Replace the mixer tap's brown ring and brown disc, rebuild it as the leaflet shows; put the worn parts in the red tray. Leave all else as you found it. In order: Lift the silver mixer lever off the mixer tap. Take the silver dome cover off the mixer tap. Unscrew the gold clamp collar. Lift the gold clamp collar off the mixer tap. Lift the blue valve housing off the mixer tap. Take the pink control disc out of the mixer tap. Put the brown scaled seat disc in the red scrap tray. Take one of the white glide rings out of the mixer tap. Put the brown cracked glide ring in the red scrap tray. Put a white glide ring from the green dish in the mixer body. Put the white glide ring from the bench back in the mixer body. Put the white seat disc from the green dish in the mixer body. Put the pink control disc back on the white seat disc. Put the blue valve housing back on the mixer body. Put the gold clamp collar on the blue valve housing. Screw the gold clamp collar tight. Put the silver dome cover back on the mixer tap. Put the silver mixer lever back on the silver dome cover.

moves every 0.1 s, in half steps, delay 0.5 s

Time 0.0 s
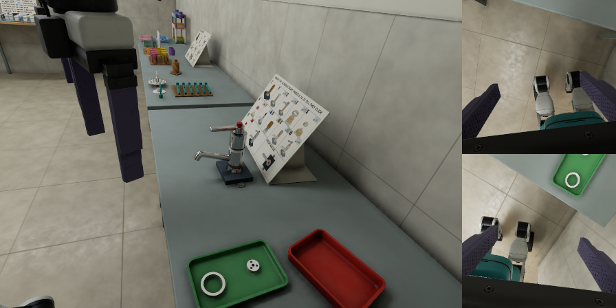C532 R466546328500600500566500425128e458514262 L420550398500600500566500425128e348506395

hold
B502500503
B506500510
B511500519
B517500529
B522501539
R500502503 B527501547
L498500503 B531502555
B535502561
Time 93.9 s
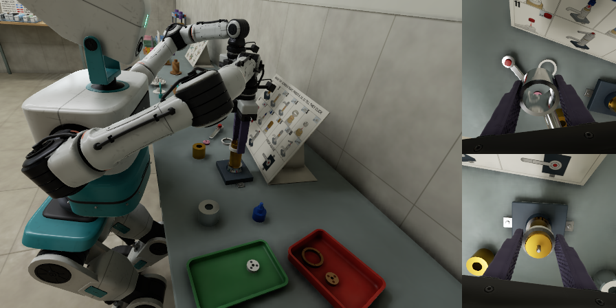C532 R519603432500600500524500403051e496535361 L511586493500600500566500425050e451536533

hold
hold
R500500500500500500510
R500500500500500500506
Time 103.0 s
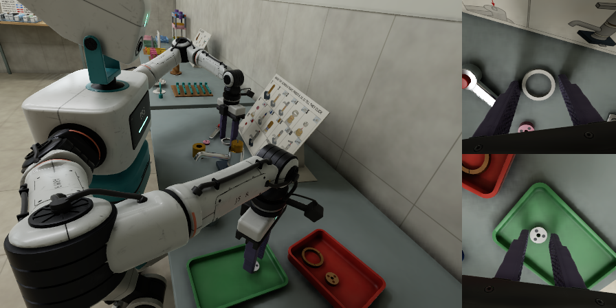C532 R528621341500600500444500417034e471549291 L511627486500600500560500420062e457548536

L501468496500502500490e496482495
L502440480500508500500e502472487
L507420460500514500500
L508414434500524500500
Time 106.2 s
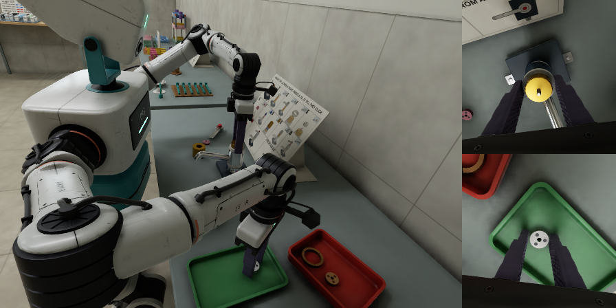C532 R528626341500600500444501417034e472551291 L518601432500600500510500401049e480530497

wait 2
R500490500 L500492500
R500476500 L500478500
R499458514500496500500e503474512 L500456500500500500477
R496442539499492502500e512464524 L500434500
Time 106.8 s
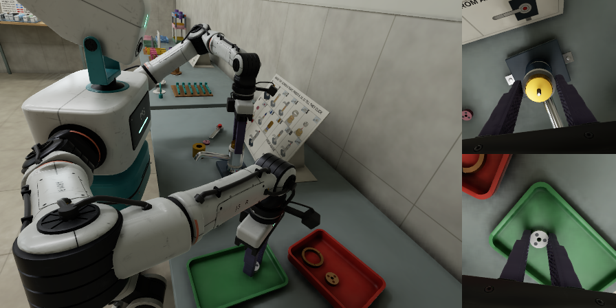C532 R528626341500600500444500417027e472551291 L518602432501600500510500401061e480530497

R491436570499484502500e525462538 L494430508500498500500
R487442599500472500500e536460553 L488440521500496500500
R486446618500464500500e543460566 L476464540502490501500
R485448623500464500500e544460576 L464494563502484501500
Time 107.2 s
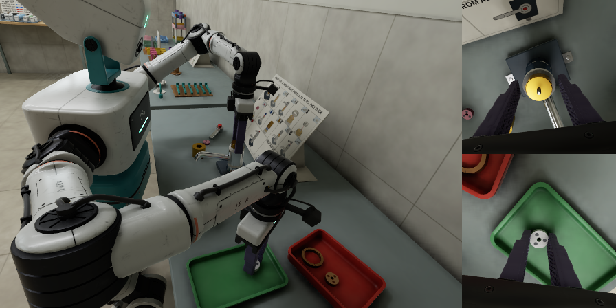C532 R528624341500600501444501417027e472550291 L518600432500600500510499401061e480530497

R485450623502464501500e540464581 L453520582500478500500
R485448623502464501500e535466587 L446538592500474500500
R485450620500462500500e532470592 L442552594499472502500
R486450621501462498500e525474598 L445562593500470503500
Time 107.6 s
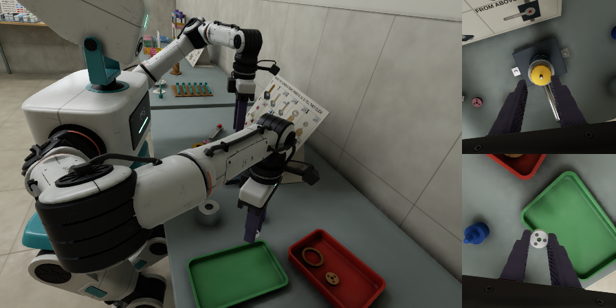C532 R527611355500600500455500410027e477542299 L517586434501600500512499401038e476525498

R487456624503464500500e522480602 L447568590500470503500
R485464625502464501500e516486611 L449572584502472501500
R485478623501468498500e512494610 L454576573502474501500
R485494615501474498500e506504604 L465580559502478501500
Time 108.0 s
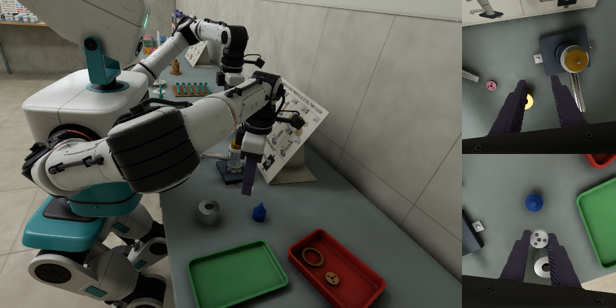C532 R523599383499600500482500402027e486533318 L507589451501600500527500404038e466526514

R489502593501482498500e500508584 L477570538502486501500
R494506562e498506558 L488548521
R499504532 L495526506
R500502510 L499510502500500500500
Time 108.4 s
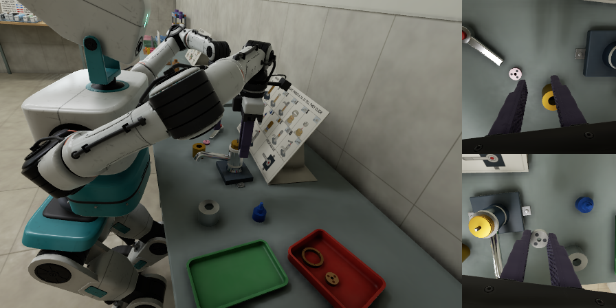C532 R520589410499600500511500401027e492529342 L495603471500600499548499412038e452537533

hold
hold
hold
R498508499 L500506500
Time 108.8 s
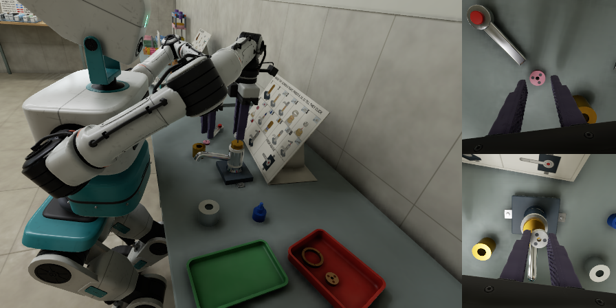C532 R518589431500600499525499403027e492530361 L490618480500600500558500418038e445547541

R498516499 L500514500
R500520500 L500526500
R500522500 L500532500
R500522500 L498528499
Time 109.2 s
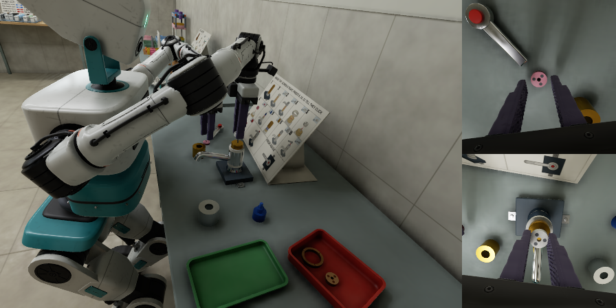C532 R518589432500600500524500403027e492530362 L490619480500600500558500418038e445548541

R500518500 L500518500
L500510500
R500502500502500501500
hold
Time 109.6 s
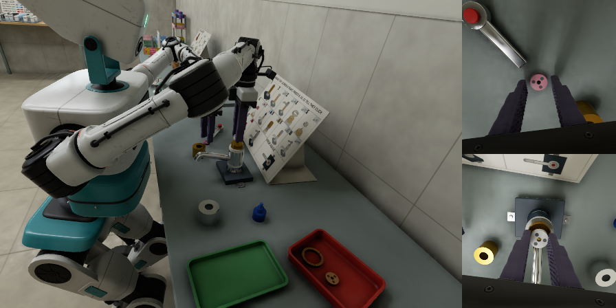C532 R517593432500600500524500403027e493531361 L490624480500600500558500418038e446549541

hold
R500500500498500499510 L500498500500500500461
R500500500498500499507
R500500500500500500500
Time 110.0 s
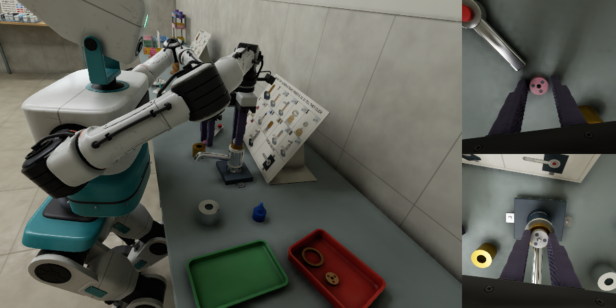C532 R518596432500600500524500403027e494532361 L489627480500600500558500418038e447550541

hold
hold
hold
R500492500
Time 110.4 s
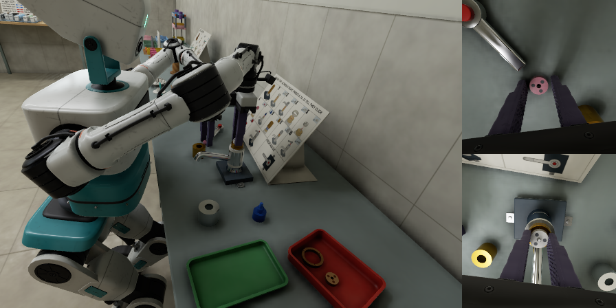C532 R518596432500600500524500403027e494532361 L489627480500600500558500418038e447550541

R500480500
R501462496500500500514 L500492500
R503442490500502500500e484476501 L500476500
R509446474500506500500 L504450495500502500500
R516472455500510500500 L508422486500504500500e503462485
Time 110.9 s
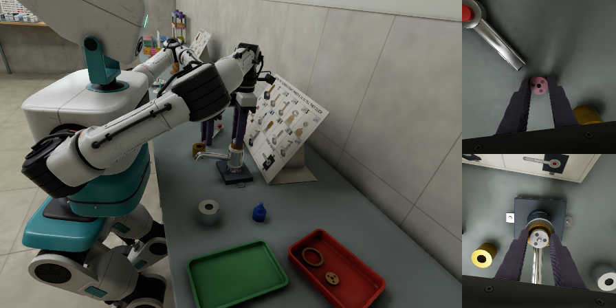C532 R517596432500600500524500403034e494532361 L489627480500600500558500418027e447550541

R527498428500516500500 L520410465502512501500e524442468
R535516404500524500500 L539412437502524501500e552432446
R538530394500526500500 L551418416500532500500e567432428
R539540392499528502500 L554422408500534500500e568438421
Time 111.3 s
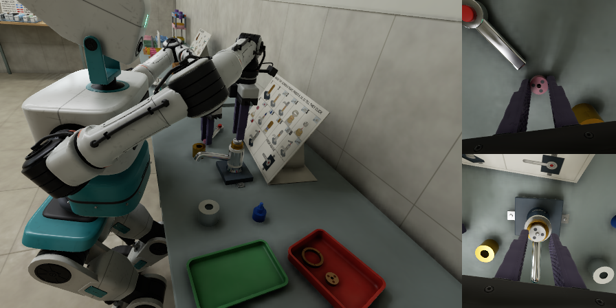C532 R518587431500600500524500403040e492529361 L490625480500600500558500418027e446550541

R538548394499528502500 L557428405498534499500e568450413
R538556397500528500500 L561440399498532499500e565462407
R533564410500526500500 L562460397498530499500e563476403
R526570430500520500500 L559480402498528499500e559488405
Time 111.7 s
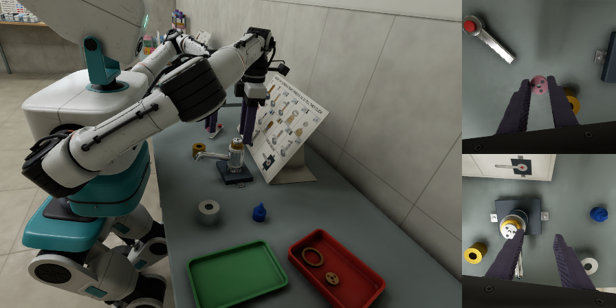C532 R523585416500600500511500401048e492528348 L494606472500600500549500413027e452538534

R516564455498514499500 L550494420498520499500
R508546476 L534504446500510497500
R503526492 L518506471
R501510498
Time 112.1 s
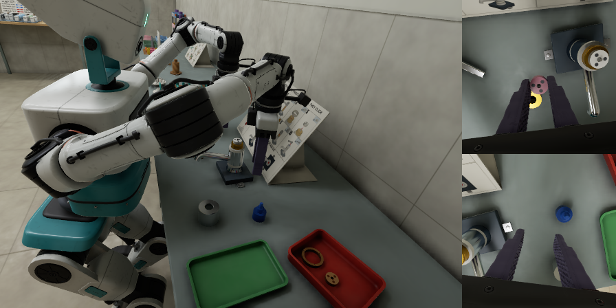C532 R531596392500600501490501401048e491533329 L507590451500600500525500403027e467527514

hold
hold
L502500501
R500504500 L502502501
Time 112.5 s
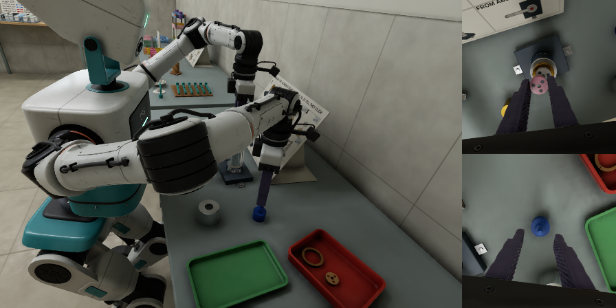C532 R535609381500600501479501402048e491539320 L517588433499600501510501400027e477525496

R500510500 L502504501
R500524500 L499508502
R500542500 L499514502
R500552500e509516501 L500516500
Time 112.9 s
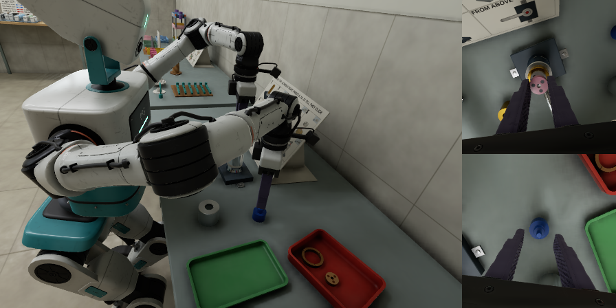C532 R535611381500600500479500402048e491540320 L518588432500600500510500400027e478526495

R500554500e508514503 L500516500
R499544502500500500500 L500512500
R499530502 L500510500
R500516500 L500506500
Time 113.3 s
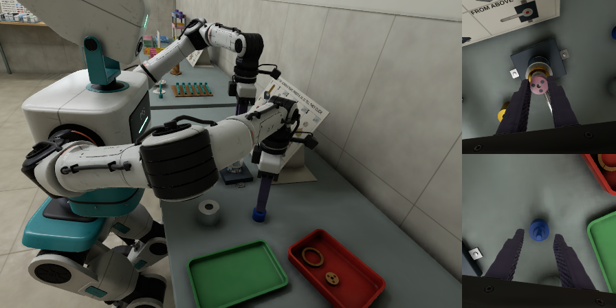C532 R535615381500600500479500402048e492541320 L518590432500600500510500401027e478526496

R501506498
hold
hold
R500500500500500500460 L500500500500500500512
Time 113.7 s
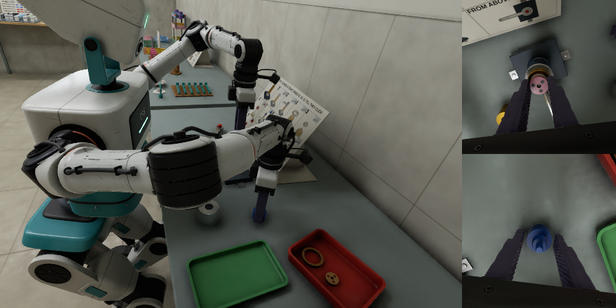C532 R535625381500600500479500402048e493545320 L518593432500600500510500400027e479527496

R500500500500500500460
R500500500500500500460
R500500500500500500460
R500500500500500500490
R500500500500500500490
R500496500500500500490 L500498500
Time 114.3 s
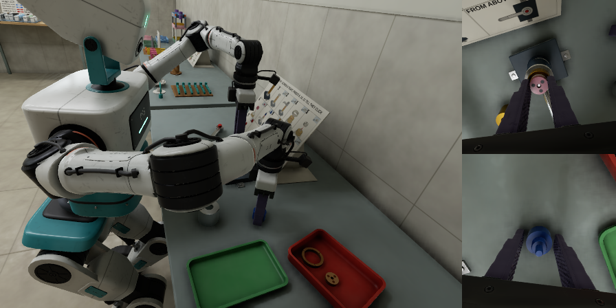C532 R535627381500600500479500402048e494546320 L518593432500600500510500401027e479527496

R500484500 L500486500
R499468504 L497470500500500500520
R493442520500494500500 L491454506500502500500
R486420539500486500500 L481448513500506500500e479478509
R478412561500480500500 L460468528500514500500e471484533
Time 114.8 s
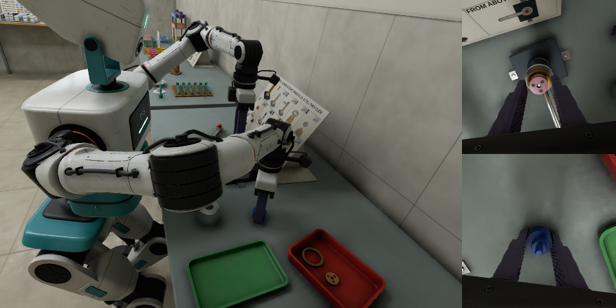C532 R535627381500600500479500402037e494546320 L518593432500600500510500401039e479527496

R471412580499474502500 L438500541500520500500e466500560
R469414591499472502500 L423532555499526502500e462516579
R467416592500472500500 L415552562499530502500
R467430597500472500500e494468582 L415570559502532501500
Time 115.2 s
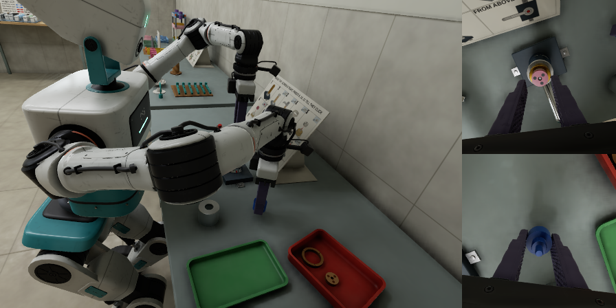C532 R535617384500600500482500402037e493543321 L517586433500600500509500400039e478526496

R464446605500472500500e493474591 L422582552502532501500
R464468605500476500500e494488587 L437588543500530503500
R466488594503482500500e495496578 L454586533500524503500
R476500567503490500500 L473566517500514503500
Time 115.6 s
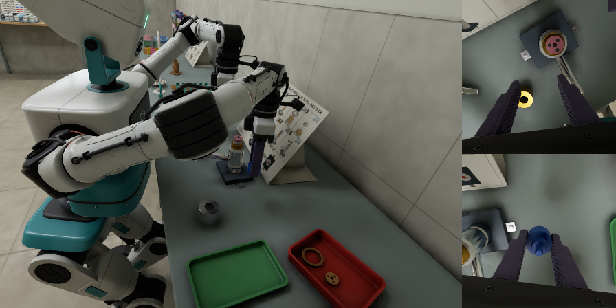C532 R528597402500600500502500400037e494535333 L502588443501600500492500400059e470525508

R488502541 L487540508
R494504518 L496518502
R498502506500498500500 L499506502500500500500
R500500500 L500500500
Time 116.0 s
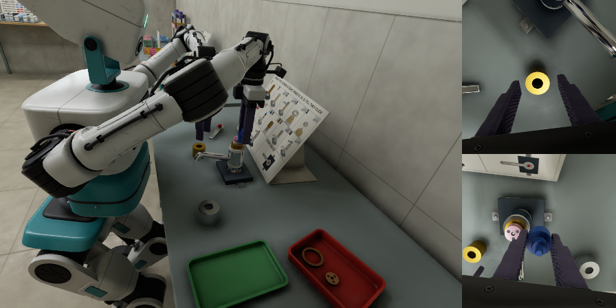C532 R520587424500600499521499402037e493529353 L487606454500600500469500405059e463534524

R501500498500500500500
R501502498 L501500498
R498510499 L501506498
R498518499 L500514500
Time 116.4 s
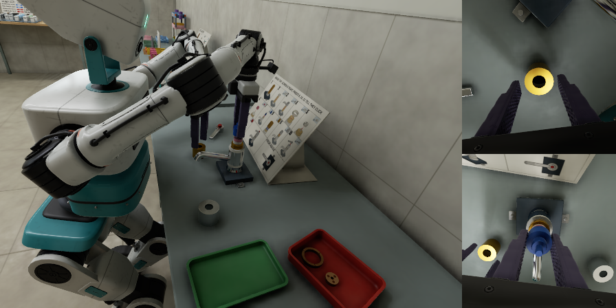C532 R518588432500600500524500403037e492530362 L484614456500600500465500406059e463539527

R498524499 L500526500
R500524500 L500534500
R500522500 L499530502
R500520500 L500518500
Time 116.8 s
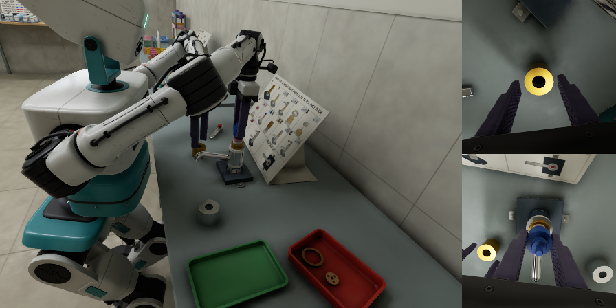C532 R518588432500600500525500403037e492530362 L484614456500600500465500406059e463539528

L500508500
R500502500
R500500500
hold
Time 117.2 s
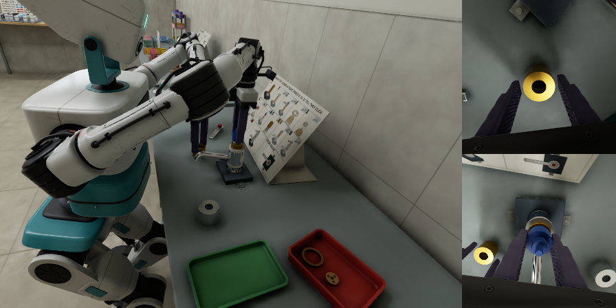C532 R517592432500600500525500403037e493531361 L484619456500600500465500406059e465542527

R500500500500500500511 L500500500500500500460
L500500500500500500460
L500500500500500500460
L500500500500500500460
L500500500500500500490
L500500500500500500490
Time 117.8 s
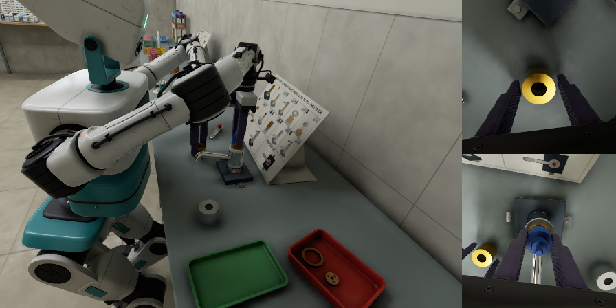C532 R518595432500600500525500403037e494532361 L484622456500600500465500406059e465543528

R500498500 L500500500500500500490
R500484500
R500464500
R500440500e482474511
R500422497500500500519e477468515 L500498500
R495420489500502500500e478472506 L500484500
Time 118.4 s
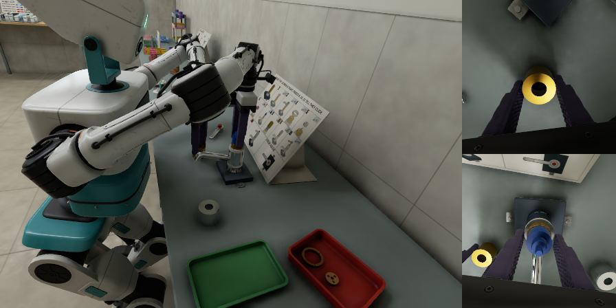C532 R518595432500600500525500403048e494532361 L484622456500600500465500406048e465543528

R492432477500504500500e483474490 L504464498500502500500e491480496
R485464449500508500500e491478451 L515436489501514498500
R476500421500514500500e497486412 L528412478501528498500
R470532399500518500500e497496384 L545400469500540500500
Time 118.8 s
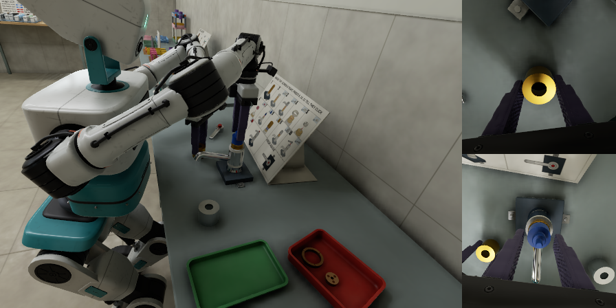C532 R518587432500600500525500403048e492529362 L484622456500600500465500406048e465543528

R467552389499520502500e492508375 L558396461500548500500
R465566388499522502500e487518379 L561394458500552500500
R464574393499524502500e482526385 L558394458500552500500
R466578396499524502500e479532393 L553404462501546498500
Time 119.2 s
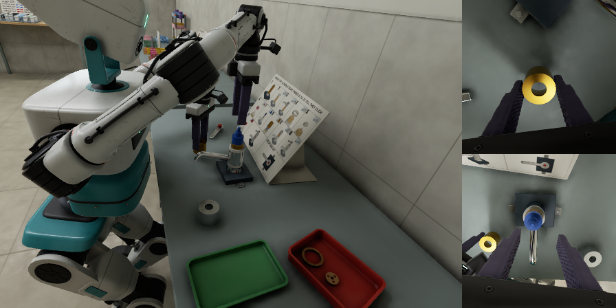C532 R516574428500600500522500403058e488524358 L485616455500600500463500407048e464539526

R470582402499522502500e475538402 L549420466500540497500
R473588418500518503500e477542419 L560448462500538497500
R478586439500514503500e484540441 L567476455500532500500
R488568462499508502500 L558496461500518500500
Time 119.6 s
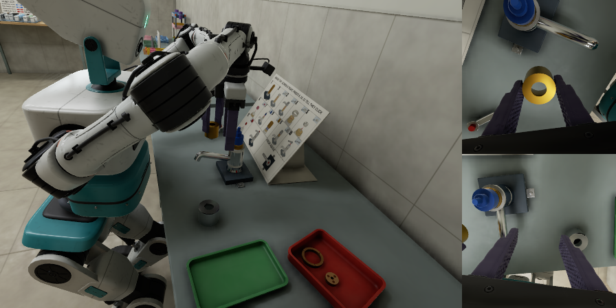C532 R508584403501600500506500400067e486525331 L497591447499600500432499427048e469532516

R494544481 L538504475500506497500
R496520495 L517504490500502497500
hold
hold
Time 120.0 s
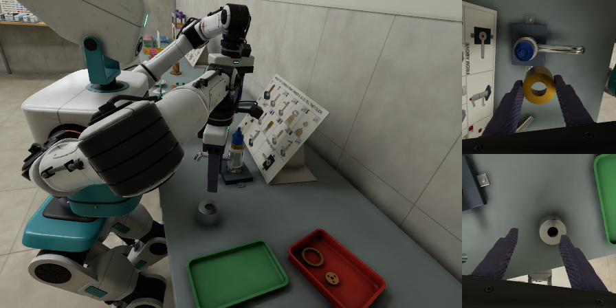C532 R501602382500600501489501401067e480533309 L509573438500600500412500453048e476527502

hold
L500508500
R500500500500502500500 L500520500
L502536501
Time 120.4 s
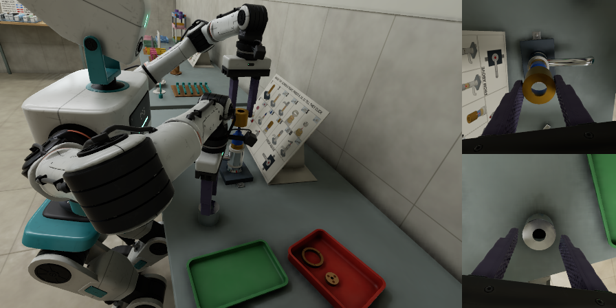C532 R499613377500600501486501401067e480538304 L518573432500600500408500461048e481528493

L500548500
L500548500
L500542500
L500536500e501510508
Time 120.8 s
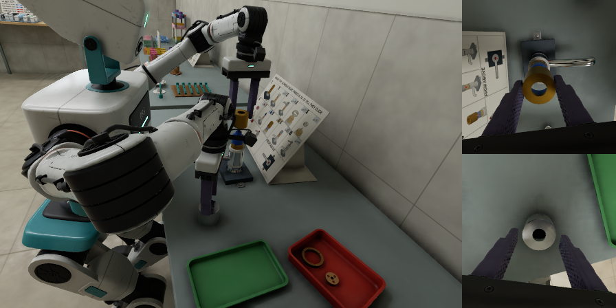C532 R499613377500600500486500401067e480538304 L518575432500600500408500461048e481528494

L500530500
L500522500
L500516500
L500510500
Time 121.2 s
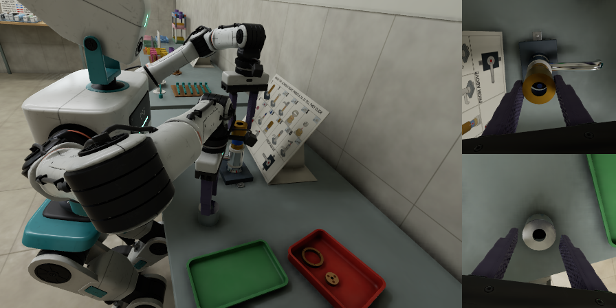C532 R500613377500600500485500401067e480538304 L518585432500600500408500461048e483532496

hold
hold
L500502500501538498500
L500502500501578498500e508516503
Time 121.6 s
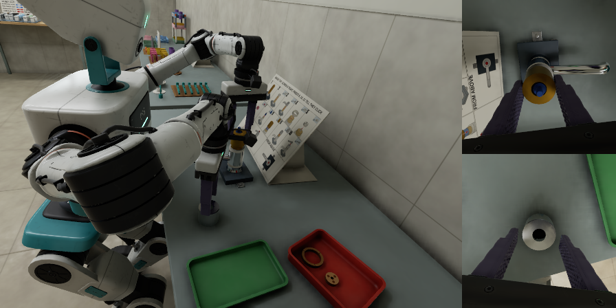C532 R499613377500600500485500401067e480538304 L518591432500600500408500461048e483535498

L500504500500602500500
L500504500500612500500e510520503
L500504500500618500500
L500504500500618500500
L500504500500618500500e509522501
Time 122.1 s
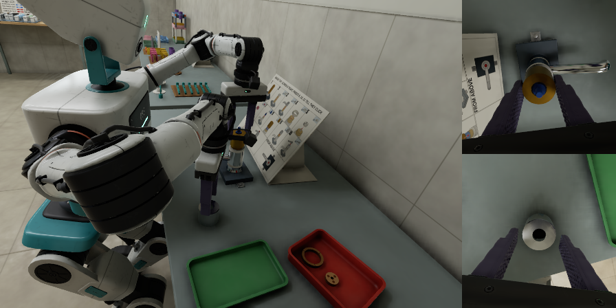C532 R499613377500600500485500401067e480538304 L518592432500600500404500472048e484536498

L500504500500618500500e503512502
L500504500500618500500e499500502
L500504500500616500500
L500504500500608500500e502506504
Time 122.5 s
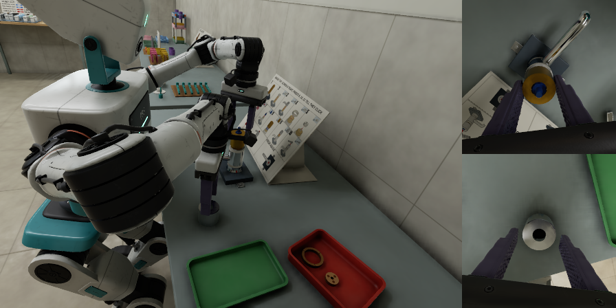C532 R499613377500600500485500401067e480538304 L518592432500600500414500551048e486540498

L500504500500592500510e495492504
L500504500500554500508
L500504500500520500500
hold
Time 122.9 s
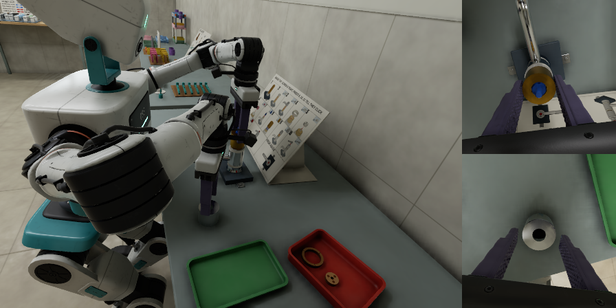C532 R499613377500600500485500401067e480538304 L518592432500600500485500599048e487543498

L500500500500496500500
L500500500500478500500
L500500500500454500500
L500498500500422500500e490482503
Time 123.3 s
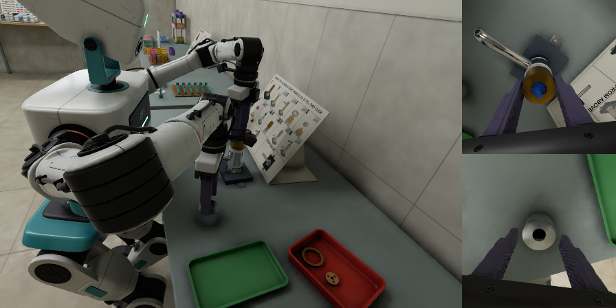C532 R499613377500600500485500401067e480538304 L518592432500600500545500589048e487543498

L500498500500396500500
L500500500500386500500e487476501
L500502500500384500500
L500500500500382500500e486474499
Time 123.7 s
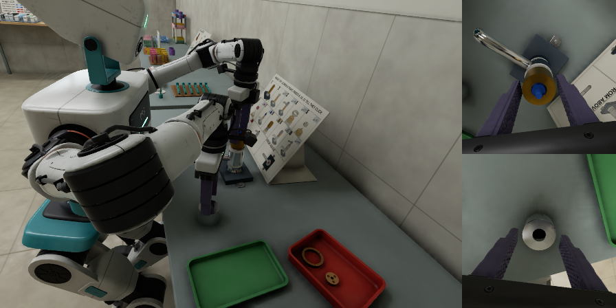C532 R499613377500600500485500401067e480538304 L518592432500600500546500589056e487543498

L502500501500382500500
L500498500500384500500e485474497
L500500500500384500500
L500500500500384500500e484472495
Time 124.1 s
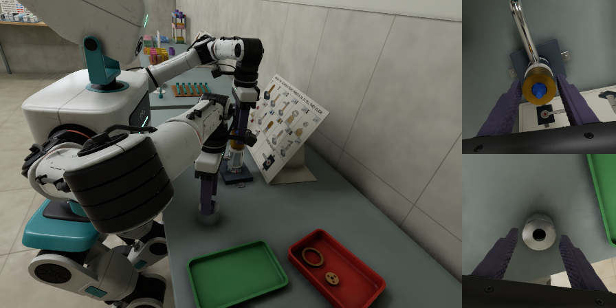C532 R499613377500600500485500401067e480538304 L518592432500600500472500596056e485538498

L500500500500384500500
L498500499500384500500e481472491
L500500500500382500500
L500498500500382500500e481470489
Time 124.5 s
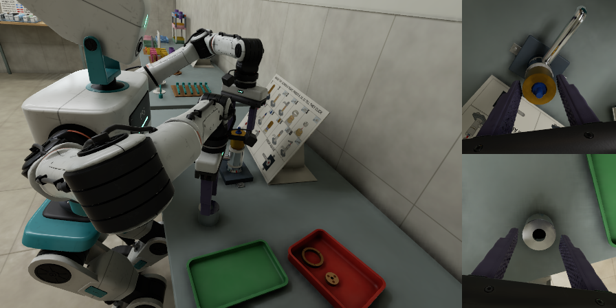C532 R499613377500600500485500401067e480538304 L518592432500600500412500548056e482533498

L500500500500384500500
L500500500500384500500e479470485
L500500500500384500500
L500498500500384500500e477470481
